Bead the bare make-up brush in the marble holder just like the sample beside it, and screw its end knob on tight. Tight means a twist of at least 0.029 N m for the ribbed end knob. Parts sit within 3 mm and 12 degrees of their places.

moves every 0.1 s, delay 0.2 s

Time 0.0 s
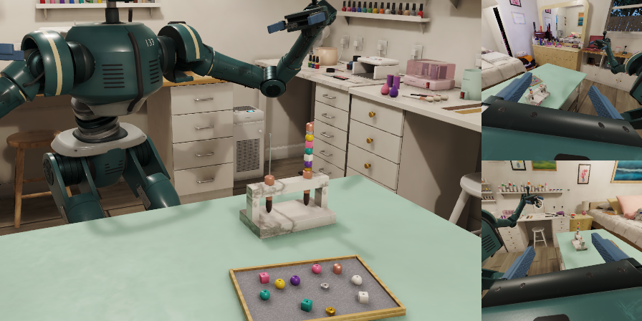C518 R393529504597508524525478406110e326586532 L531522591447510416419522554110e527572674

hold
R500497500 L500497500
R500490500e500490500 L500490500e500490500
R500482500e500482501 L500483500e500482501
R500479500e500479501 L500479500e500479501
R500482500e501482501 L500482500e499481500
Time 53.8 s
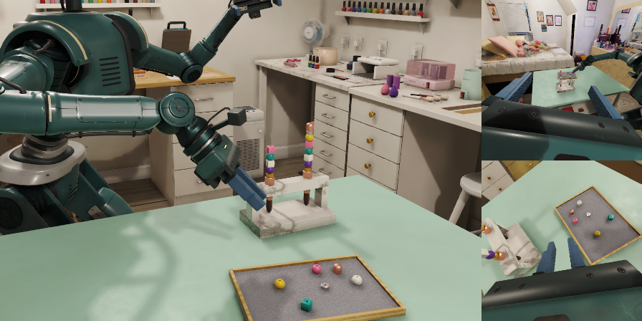C518 R510592456568572492489500401025e403541434 L513512625516510402403522486110e455562685

R502525460500514499500
R501519469500511499500
R500512480500508500500
R500507489
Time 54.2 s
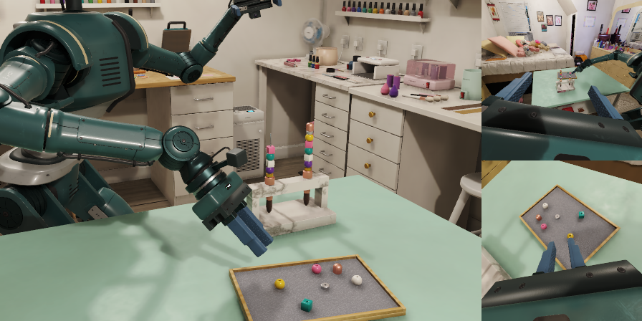C518 R511603438566572477467500406025e404543434 L513512625516510402403522486110e455562685

R500503496500502500500
hold
hold
hold
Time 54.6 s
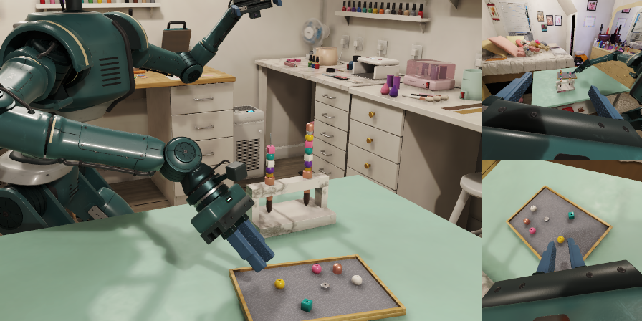C518 R511606434564572473461500408025e405544434 L513512625516510402403522486110e455562685

R506504499e508501501
R511508498e513504502
R514513497e516508503
R514516496
R510514497
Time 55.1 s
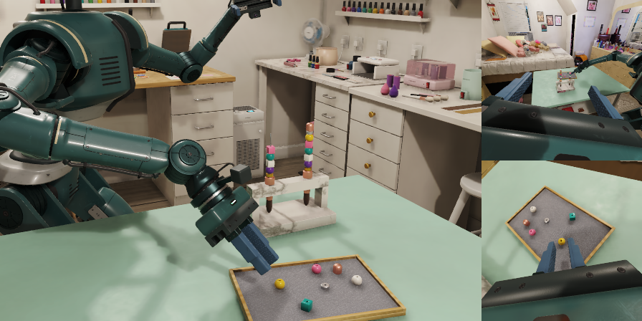C518 R514607434564572473461500408025e408545435 L513511625516510402403522486110e455562685

R505510498
R502505499
hold
R500500500
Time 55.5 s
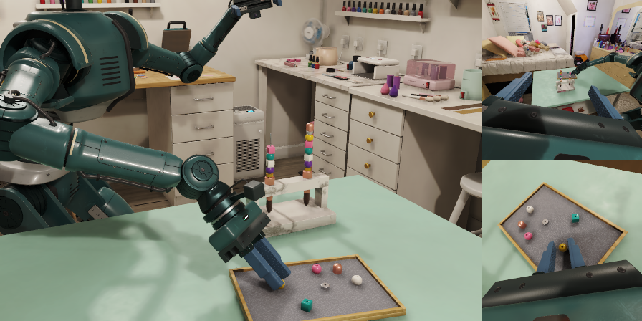C518 R518613432564572473461500408025e413549436 L513512625516510402403522486110e455562685

hold
R500500500500500500488
hold
hold
hold
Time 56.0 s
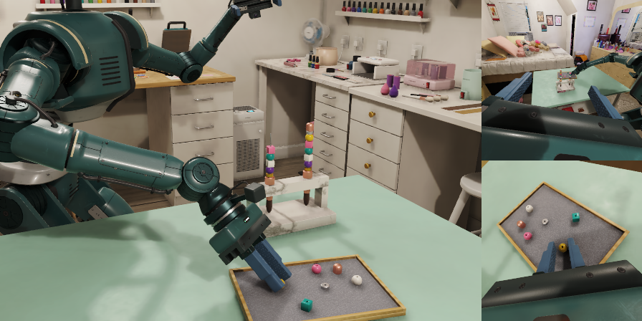C518 R518614432564572473461500408020e413549436 L513512625516510402403522486110e455562685

R500499500
R500494500500500500496
R500487500
R499476505500498500500
R498468511500496500500
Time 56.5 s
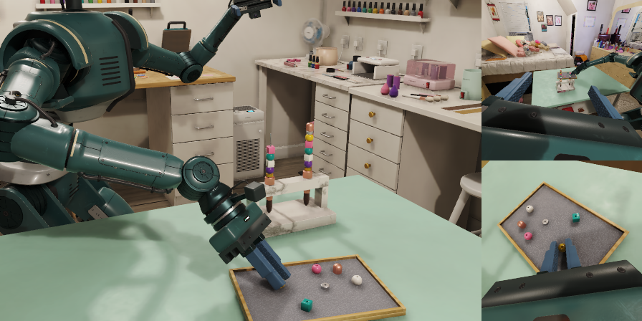C518 R518613432564572473461500408016e413548436 L513512625516510402403522486110e455562685

R498465521500493500500
R498465531500489501500
R497466536500487501500
R497468539500486500500
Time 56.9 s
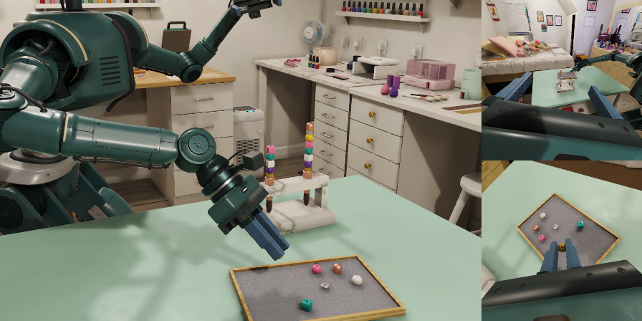C518 R518600437566571477467500406016e410545435 L513512625516510402403522486110e455562685

R496469542500486500500
R496470543500485500500
R496472544500484500500
R496473547501484500500
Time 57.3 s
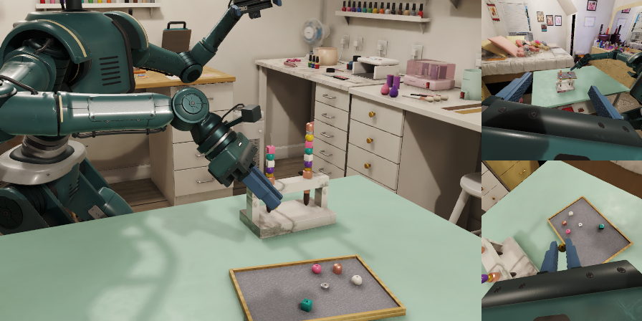C518 R516585454569572491487500401016e408542434 L513512625516510402403522486110e455562685

R496474548501484500500
R496476546500484501500e514495501
R495478543500485501500e516495503
R496480538500487500500
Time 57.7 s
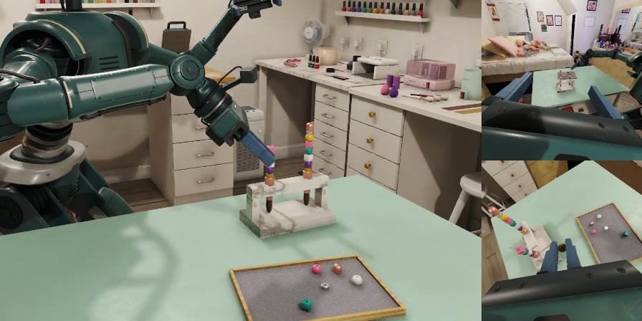C518 R514573474570571507510500401016e411541434 L513512625516510402403522486110e455562685

R497487528500490500500
R498491517500494500500
R499496507
hold
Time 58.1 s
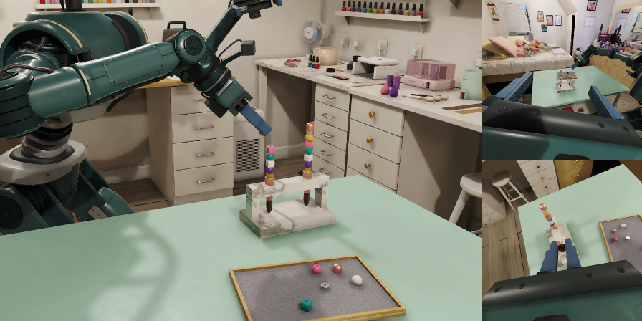C518 R513565491566572520530500405016e417540436 L513512625516510402403522486110e455562685

hold
R505500502
R509501505
R510503505
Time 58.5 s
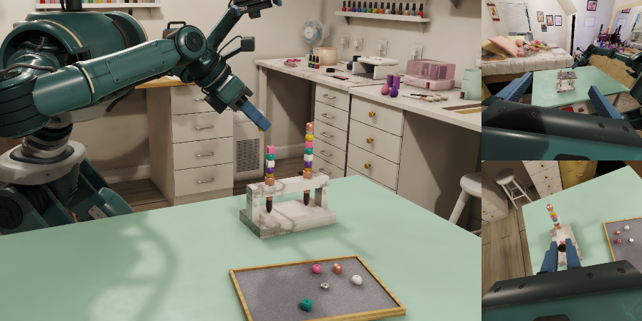C518 R512564492566572522532500405016e418540436 L513512625516510402403522486110e455562685

R509504504
R506505503
R502507501
R500510500
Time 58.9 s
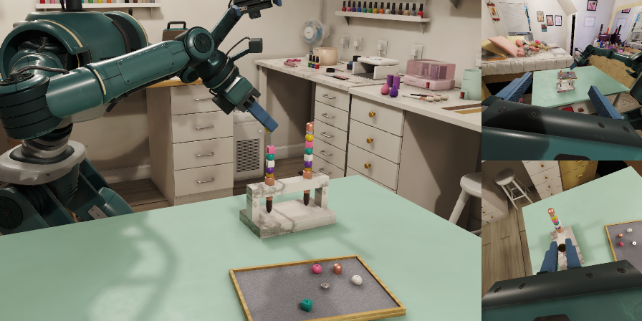C518 R516565494566572522532500405016e422541437 L513512625516510402403522486110e455562685

R500512500
R500513500
R500511499
R500507500
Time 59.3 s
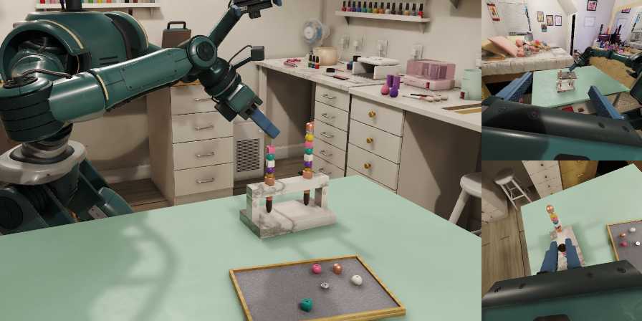C518 R517569495566572522532500405016e422542437 L513512625516510402403522486110e455562685

R500502500
hold
hold
R500500500500500500510
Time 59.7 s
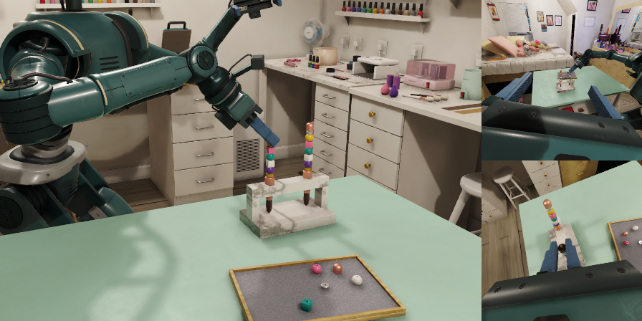C518 R517572495566572522532500405016e422543437 L513512625516510402403522486110e455562685

hold
hold
hold
R497498499
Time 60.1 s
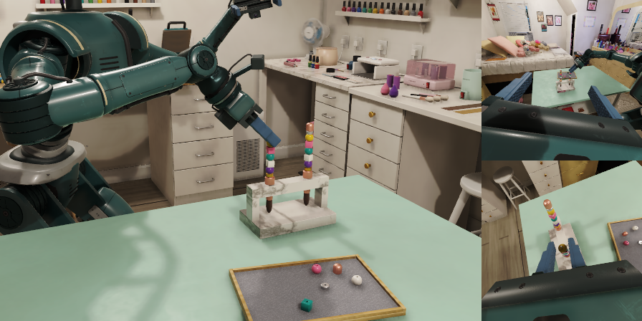C518 R517572495566572522532500405026e422543437 L513512625516510402403522486110e455562685

R493495497
R486491493
R480489488500501500500
R484495481500504500500
R497508474500507499500
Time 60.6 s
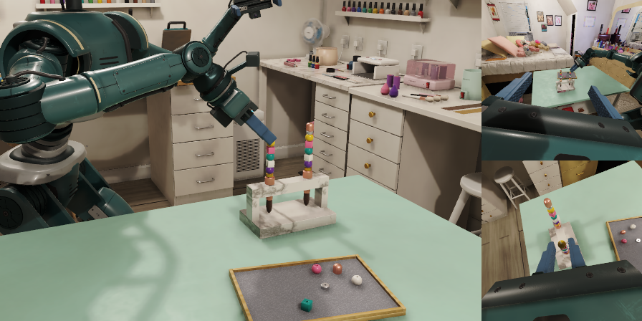C518 R514570493566572522532500405026e418542436 L513512625516510402403522486110e455562685

R508519467500510499500
R514526462501512500500
R517529459500514500497
R517531457500515499500
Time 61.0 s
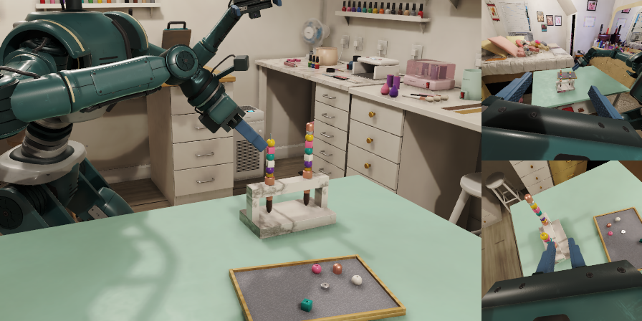C518 R511572482569571515522500402026e410540434 L513512625516510402403522486110e455562685

R517530457500514499500
R517530457500514499500
R517530458500515499500
R516531457499515499500e513507503
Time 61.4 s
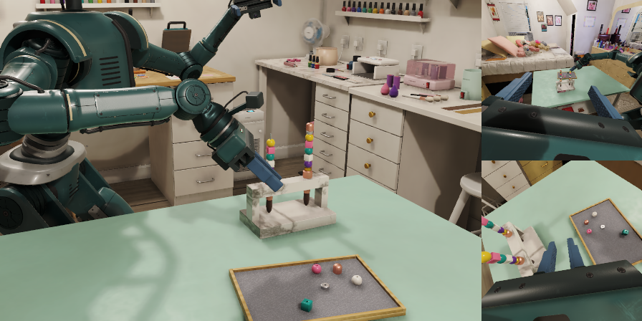C518 R518586464570571501501500400023e410543435 L513512625516510402403522486110e455562685

R516529459499514499500
R515525462500513499500
R511522469500511500500
R508514480500507500500
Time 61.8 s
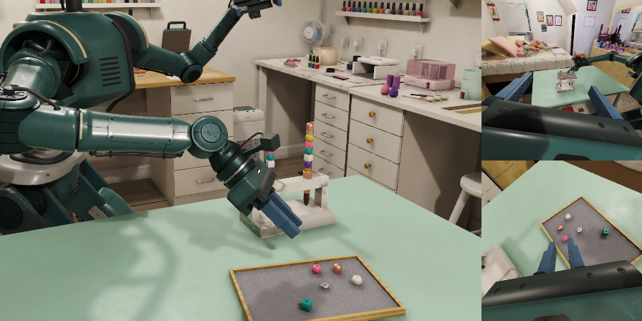C518 R526599445570570485480500402023e416546436 L513512625516510402403522486110e455562685

R505508489500504499500
hold
hold
hold
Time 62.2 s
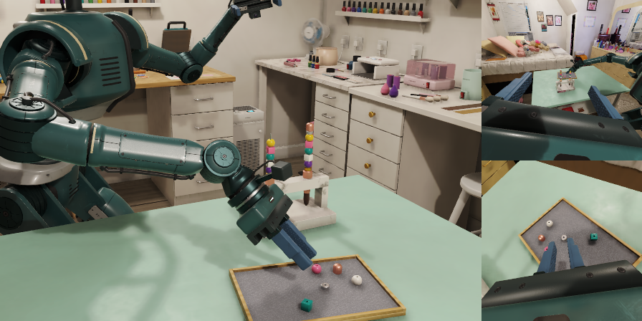C518 R529606435568570478468500405023e420550437 L513512625516510402403522486110e455562685

hold
R505504497
R511508495
R515513494
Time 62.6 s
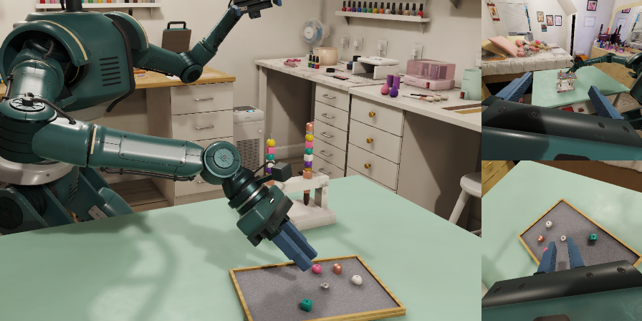C518 R529606435568570477468500405023e420550437 L513512625516510402403522486110e455562685

R516514494
R511513496
R505511498
R502506499
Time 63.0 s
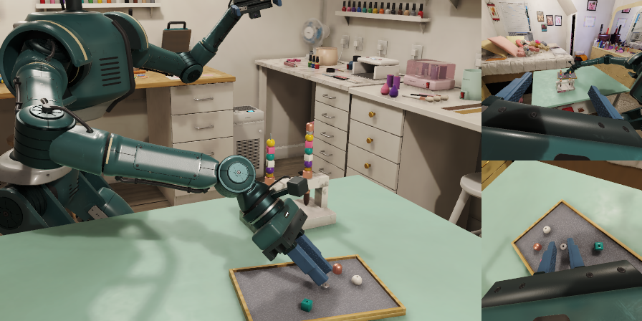C518 R536612432568570477468500405023e426553440 L513512625516510402403522486110e455562685

hold
hold
hold
R500500500500500500487
hold
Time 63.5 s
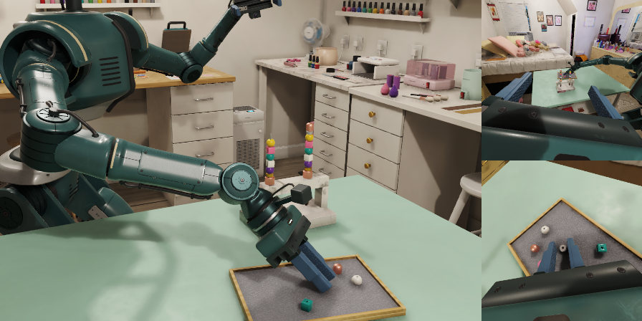C518 R537614432568570477468500405023e427555441 L513512625516510402403522486110e455562685

hold
hold
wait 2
R500497500
R500490501
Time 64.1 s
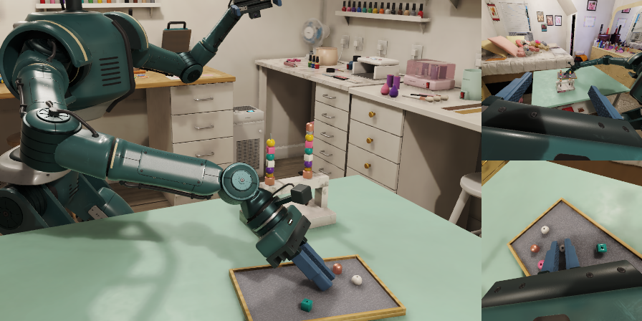C518 R537614432568570477468500405013e427555441 L513512625516510402403522486110e455562685

R498480504500499500500
R496470508500497501500
R493465517500494500500
R489467528500491500500
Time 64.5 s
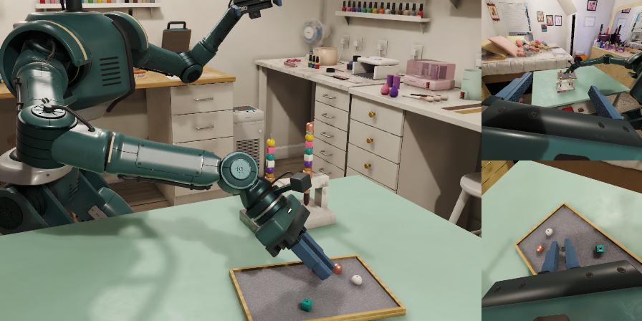C518 R536608433568570478469500405013e426553440 L513512625516510402403522486110e455562685

R486469536500489500500
R484469540500488500500
R484469542500487500500
R484469542500487501500
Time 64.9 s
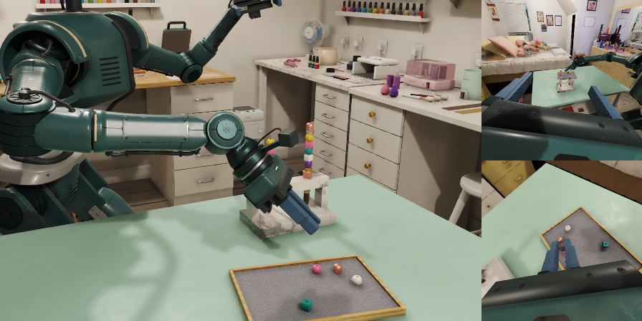C518 R531593446571570487483500401013e420548437 L513512625516510402403522486110e455562685

R484469541500487501500e493487497
R483469542501487500500
R483470542501487500500
R482472544500486500500
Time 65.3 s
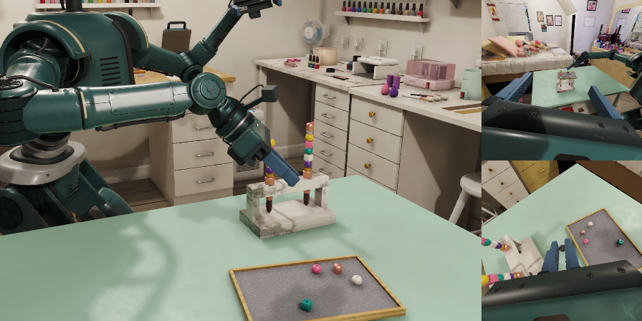C518 R524579464572570501502499400013e416543435 L513512625516510402403522486110e455562685

R483475543500486500500
R483481541500487501500
R486486535500489500500
R490492525500492500500
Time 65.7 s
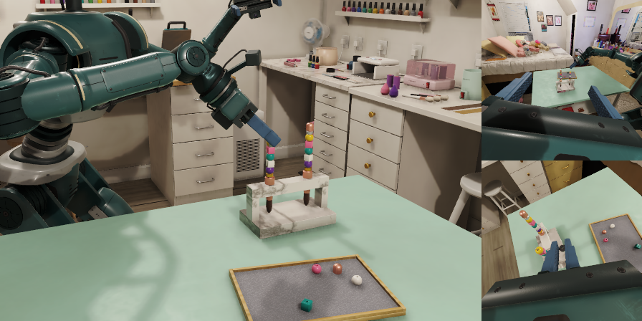C518 R516567483570569516522500402013e414540435 L513512625516510402403522486110e455562685

R495496513
R499499505501498500500
R500500501
R500501499500500500500
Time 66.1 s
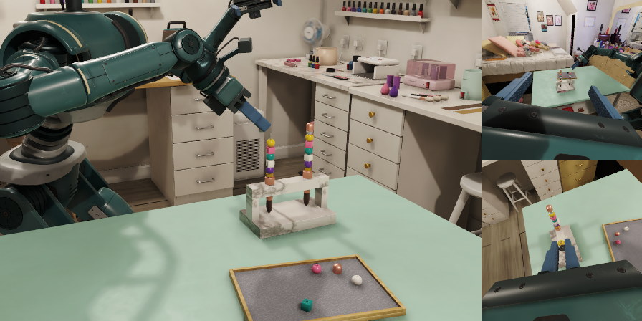C518 R512564492568570522531500405013e416540435 L513512625516510402403522486110e455562685

hold
hold
R505500503
R509501505
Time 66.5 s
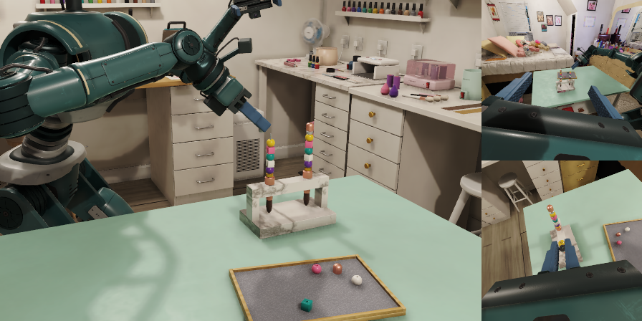C518 R512564492568570523532500405013e416540435 L513512625516510402403522486110e455562685

R510503506
R508504505
R505505502
R503507501
